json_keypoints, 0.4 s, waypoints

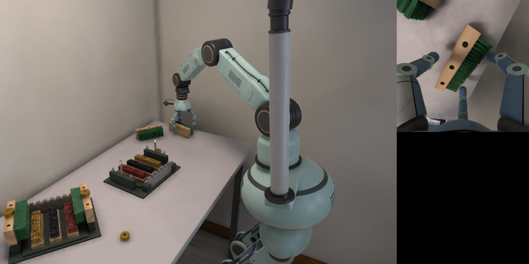R 525 -310 52, 0 -1 -100, -27 -96 1, 100, tips 0 -58 147, 50 29 147, -50 29 147. Base. Camera -184 966 714, 39 -81 -44, -90 -44 2
{"arm": {"points": [525.3, -309.3, 172.0, 541.0, -252.6, 51.4, 508.4, -368.0, 52.5], "thumb": [0.0, -58.2, 146.8], "index": [50.1, 29.2, 146.9], "middle": [-49.8, 28.8, 146.7]}, "base": [0.0, 0.0, 0.000]}

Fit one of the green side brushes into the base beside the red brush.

{"arm": {"points": [525.3, -309.5, 156.7, 541.3, -252.6, 36.1, 508.6, -368.6, 37.3], "thumb": [0.0, -58.4, 146.8], "index": [50.8, 28.6, 146.8], "middle": [-50.8, 29.2, 147.0]}, "base": [-0.1, 0.1, 0.000]}
